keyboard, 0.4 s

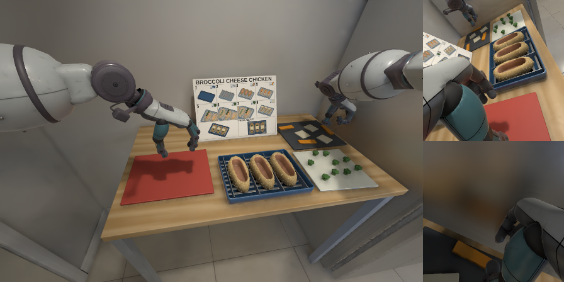R 627 449 707, 1 100 0, 100 -1 4, 21, tips 24 30 133, 25 87 135, 8 54 93. L -106 339 396, -1 100 -1, -90 -1 -43, 67, tips 22 -14 153, 30 -101 155, 6 -102 155. Base. Camera 1369, 0 61 79, 100 0 0

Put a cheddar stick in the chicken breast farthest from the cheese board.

R> a2 f30 q1
